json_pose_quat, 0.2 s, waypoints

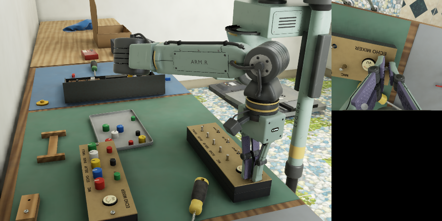R 384 345 65, 0 0 -100, -18 98 0, 7. Base. Camera 754 891 487, -27 -88 -40, -95 30 -1
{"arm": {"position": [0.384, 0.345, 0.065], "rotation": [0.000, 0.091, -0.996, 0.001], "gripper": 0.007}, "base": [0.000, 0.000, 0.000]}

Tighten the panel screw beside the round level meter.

{"arm": {"position": [0.385, 0.350, 0.064], "rotation": [0.001, -0.336, -0.942, 0.002], "gripper": 0.000}}
